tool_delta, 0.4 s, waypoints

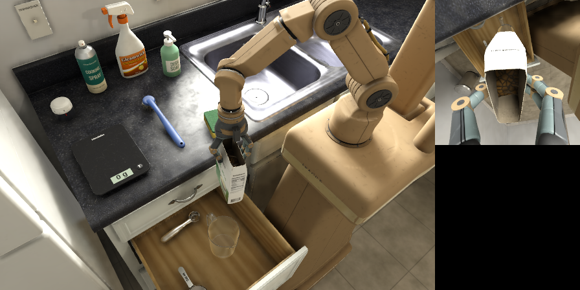R 43 626 472, 5 99 -16, 95 0 30, 42, tips 0 -29 122, 10 28 123, -10 28 123. Camera 1224, 1 78 63, 100 -1 0

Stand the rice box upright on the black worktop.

R596477421499500495485t500514497i500489498m500489498
